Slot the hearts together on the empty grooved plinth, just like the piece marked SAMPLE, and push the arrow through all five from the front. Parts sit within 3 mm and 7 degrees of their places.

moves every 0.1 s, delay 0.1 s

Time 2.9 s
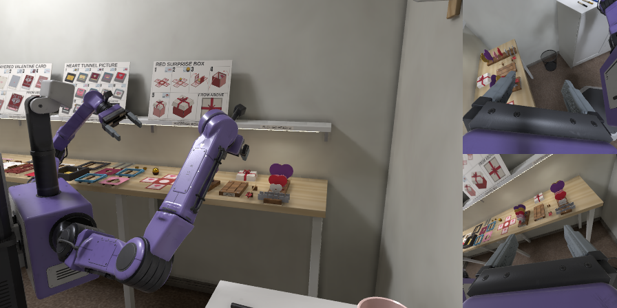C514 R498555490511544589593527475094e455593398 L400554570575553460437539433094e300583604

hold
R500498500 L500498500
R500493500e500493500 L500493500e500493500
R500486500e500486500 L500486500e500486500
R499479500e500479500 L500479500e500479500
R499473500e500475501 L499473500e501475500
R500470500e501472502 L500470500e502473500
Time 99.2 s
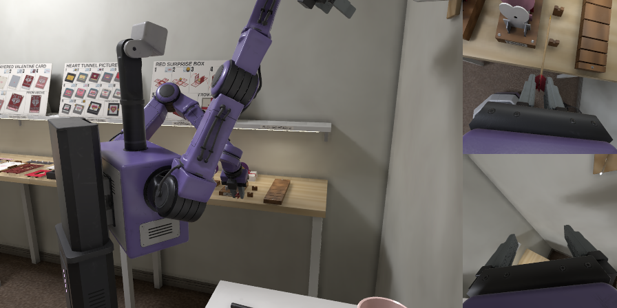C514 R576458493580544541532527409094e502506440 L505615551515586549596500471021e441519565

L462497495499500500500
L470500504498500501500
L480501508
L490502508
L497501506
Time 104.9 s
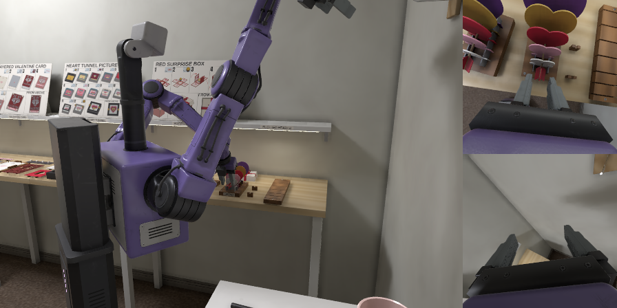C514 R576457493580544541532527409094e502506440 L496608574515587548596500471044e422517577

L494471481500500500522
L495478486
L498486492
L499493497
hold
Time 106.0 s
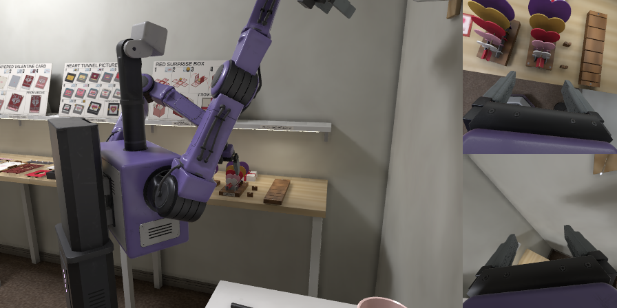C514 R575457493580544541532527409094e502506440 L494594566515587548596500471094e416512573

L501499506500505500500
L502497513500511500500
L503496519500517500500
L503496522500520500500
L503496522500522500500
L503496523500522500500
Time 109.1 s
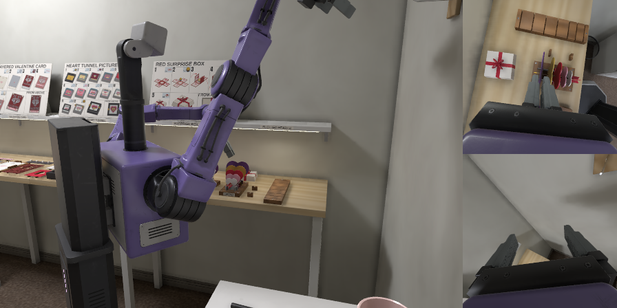C514 R575457493580544541532527409094e502506440 L500589611548586486472500404010e392542598

hold
hold
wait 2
L502503499
L504506498500500501500
L505509497
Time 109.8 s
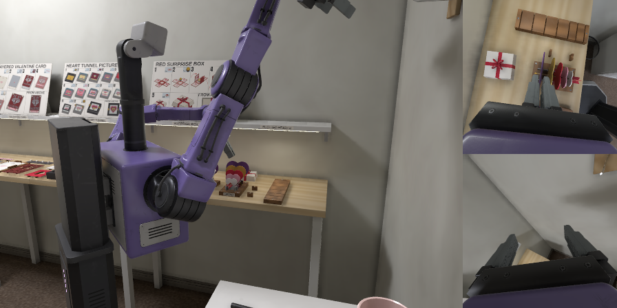C514 R575457493580544541532527409094e502506440 L501590611548586486472500404010e392542599

L505509498
L505508498
L504507499
L503505499
L502503499
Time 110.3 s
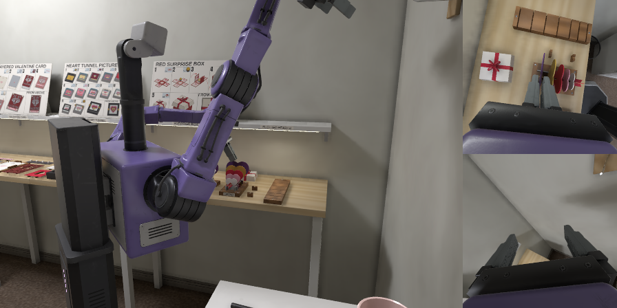C514 R575457493580544541532527409094e502506440 L503594610547587486472500404010e395542599

L501501498
L499500497
L499500497
L499500497
L499500496
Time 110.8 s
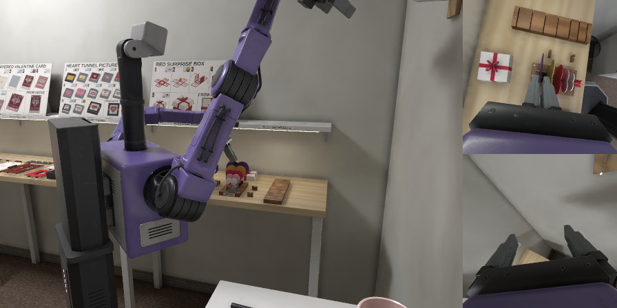C514 R575457493580544541532527409094e502506440 L503595609548587486472500404010e395542599

L499500496
L499500496
L499500497
L499500497
L499500497
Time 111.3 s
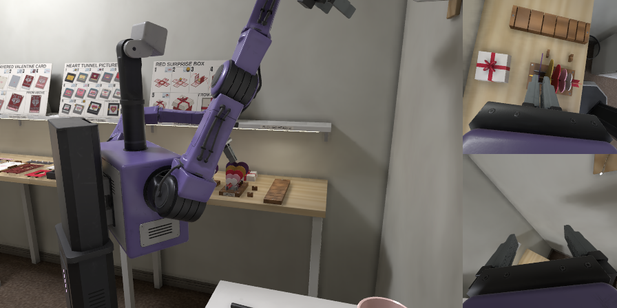C514 R575457493580544541532527409094e502506440 L503595608548587486472500404010e394542599

L499500496
L499500496
hold
hold
hold
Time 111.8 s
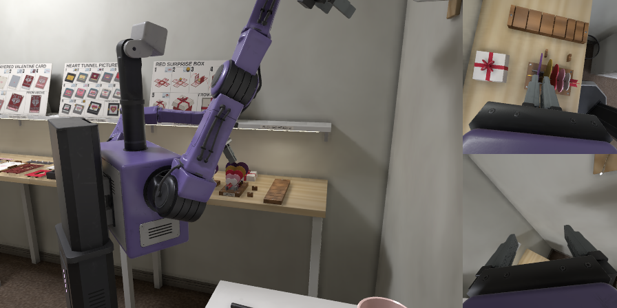C514 R575457493580544541532527409094e502506440 L502595606548587486472500404010e394542599

hold
L500500502
L500499504
L499496504
L497493502
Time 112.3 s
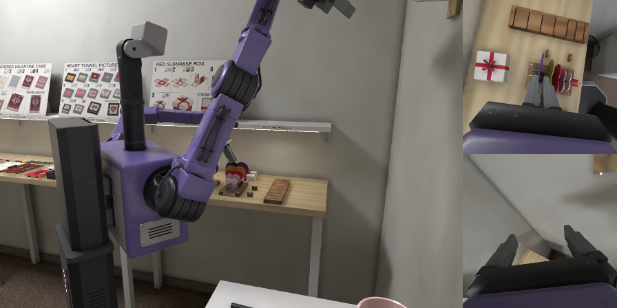C514 R575457493580544541532527409094e502506440 L502594607548587486472500404010e394542599

L494489502
L493487502
L493486502
L494489501
L496493501
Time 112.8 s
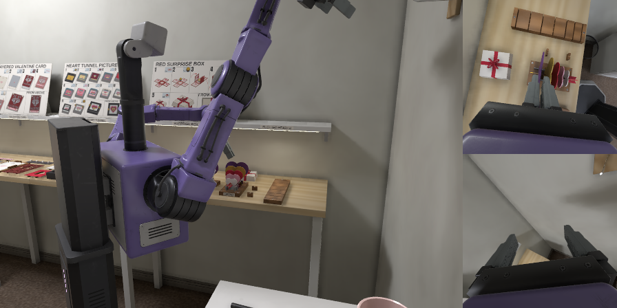C514 R575457493580544541532527409094e502506440 L500589608548587486472500404010e392542598

L498497500
hold
hold
L498501496e497498499
L495502491e493499499
L492503485e489501499
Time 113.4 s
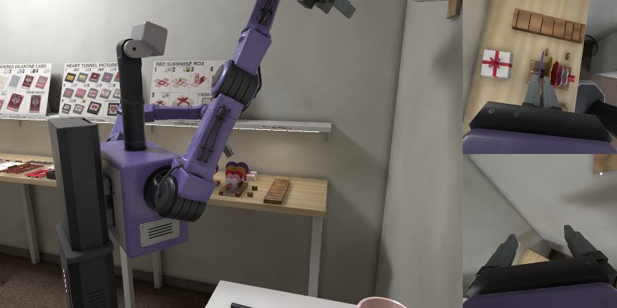C514 R575457493580544541532527409094e502505440 L499588608548587486472500404010e390541598

L491504483499501499500e488504499
L495507486e492504500
L500509492e498503501
L503509496
L503507498
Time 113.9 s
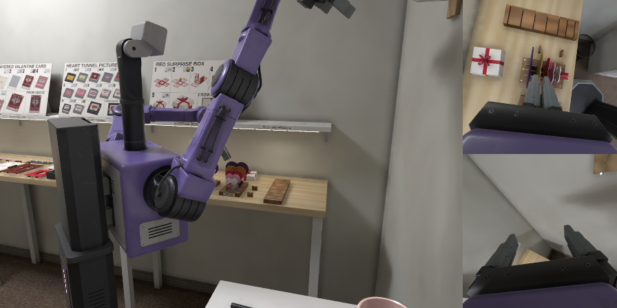C514 R575457493580544541532527409094e502505439 L496590602548586485471500404010e387542598

L502504499
L501502499
L501501500
hold
hold
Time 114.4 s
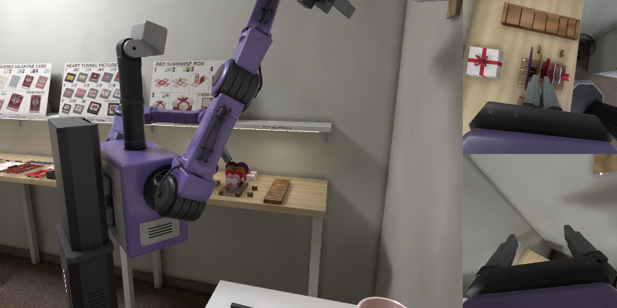C514 R575457493580544541532527409094e502505439 L497593601548586485471499404010e388542598

hold
hold
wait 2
L502504499
L503508499501499501500
L504510499
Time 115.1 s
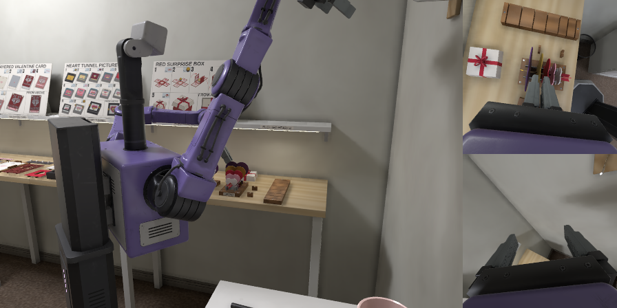C514 R575457493580544541532527409094e502505439 L498594601548586485471499404010e388542598

L504509499
L504507499
L503505499
L502503499
L502502499
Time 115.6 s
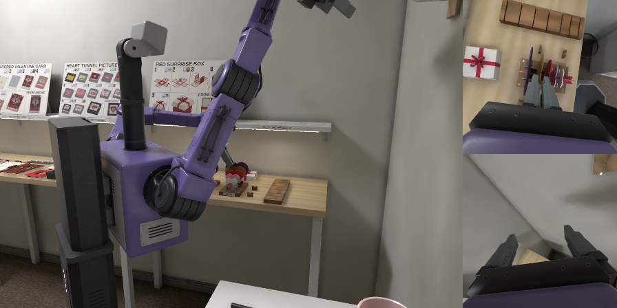C514 R575457493580544541532527409094e502505439 L499597601547587486472500404010e390542599

L501501500
L501501502
L501500503
L501500504
hold
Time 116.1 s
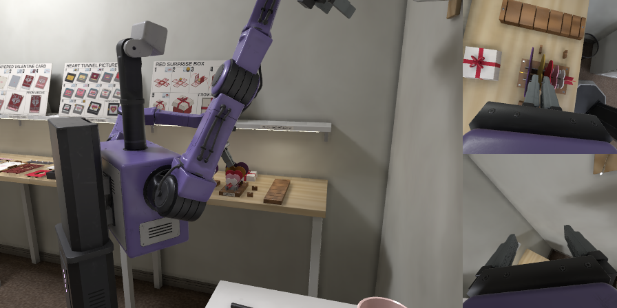C514 R575457493580544541532527409094e502505439 L500598601547587486472500404010e391542599

L501500503
L501500503
L501500503
L500500502
hold
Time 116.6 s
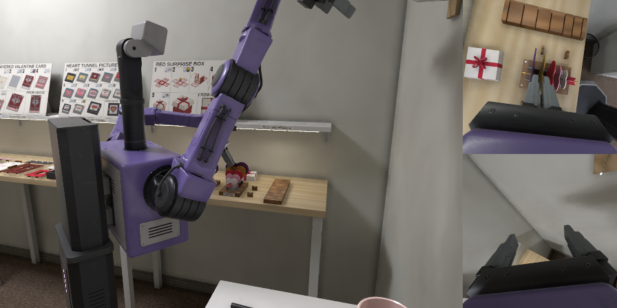C514 R575457493580544541532527409094e502505439 L500598603547587486471500404010e391542599

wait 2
L500500498
L499499496
L497497497
L496494499
L495491501
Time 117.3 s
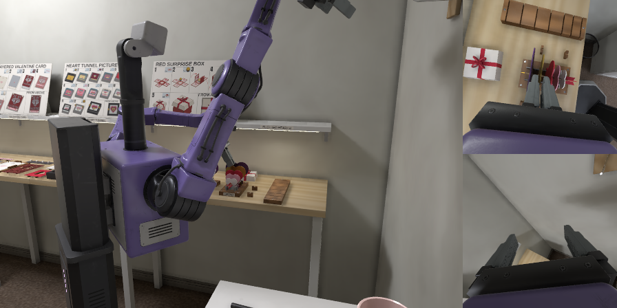C514 R576457493580544541532527409094e502505439 L500598602547587486472500404010e391542599

L494489502
L494488502
L494489502
hold
hold
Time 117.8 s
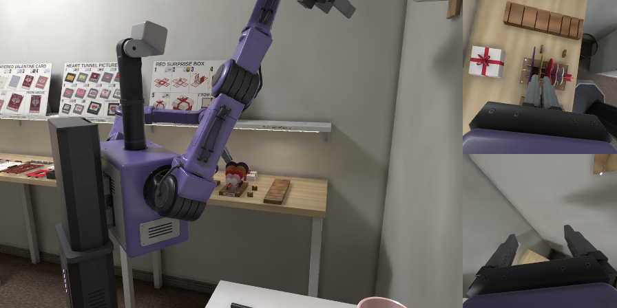C514 R575457493580544541532527409094e502505439 L497593603548587486472500404010e388542598

hold
L498497492
L495493483
L491488469
L488486461500500500540
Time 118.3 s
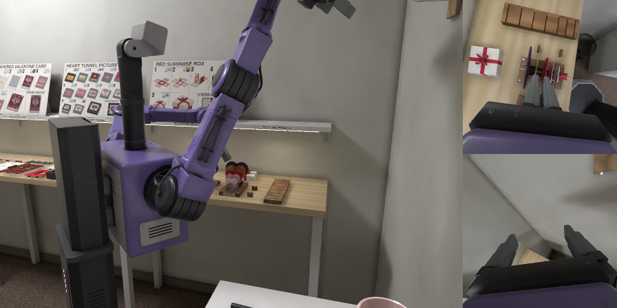C514 R576458493580544541532527409094e502505439 L496591599548587486472500404010e387542598

L488485458500500500540
L489488462500500500540
L492491471500501500540e493504499
L494494481500501500535e496506501
L496497491
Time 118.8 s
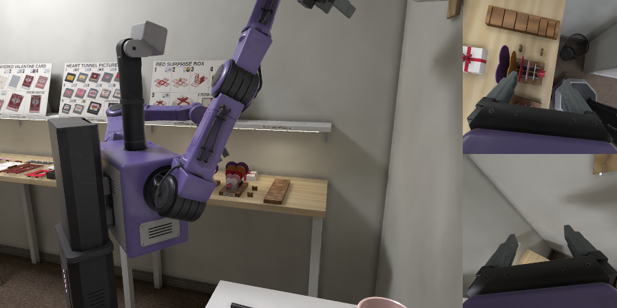C514 R575457493580544541532527409094e502505439 L491585583548587487471501404094e381542596

hold
L500500499
hold
hold
hold
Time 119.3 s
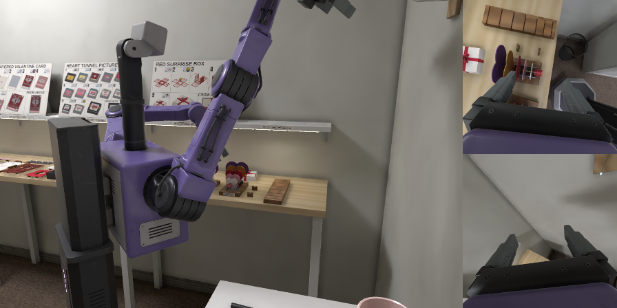C514 R575457493580544541532527409094e502505439 L490585581548587486471501404094e381543597

hold
hold
hold
hold
hold
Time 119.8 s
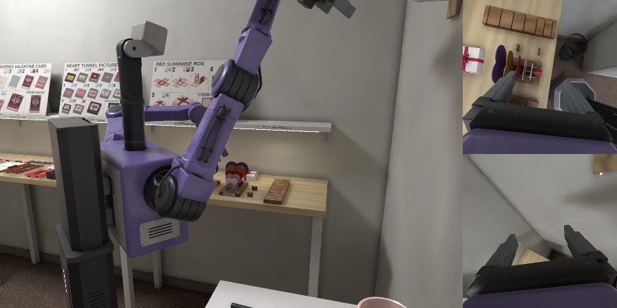C514 R575457493580544541532527409094e502505439 L490585581548587486471501404094e381543597

hold
hold
hold
hold
hold
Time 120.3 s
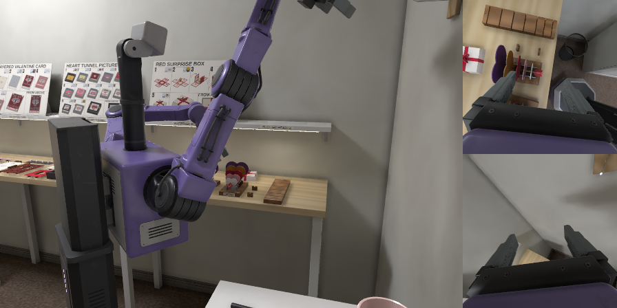C514 R575457493580544541532527409094e502505439 L490585581548587486471501404094e381543597

done
